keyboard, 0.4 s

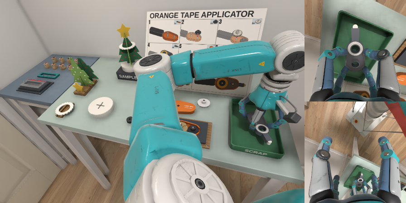R 324 313 101, 0 100 0, -82 0 58, 126, tips 0 -73 123, 72 0 123, 0 72 123, -72 0 123. L 261 412 324, 0 100 0, -69 0 -72, 53, tips 0 33 123, 33 0 123, 0 -33 123, -33 0 123. Camera 465, -8 68 73, 99 12 0

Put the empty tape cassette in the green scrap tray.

L> f3 x15
